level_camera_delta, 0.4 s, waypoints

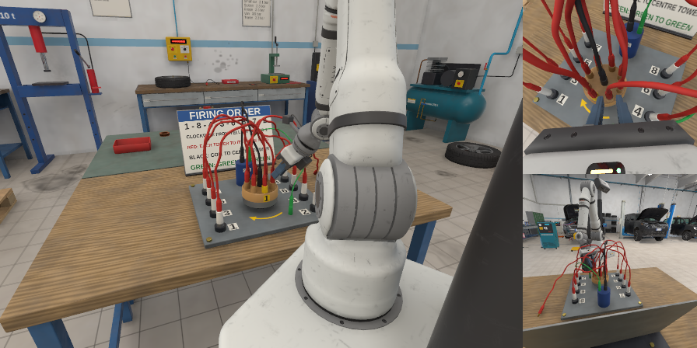R 53 330 756, -48 79 39, 62 -1 78, 22. Base. Camera 475, 0 40 91, 100 0 0

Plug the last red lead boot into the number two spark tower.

R545476495506478484500 B500500500
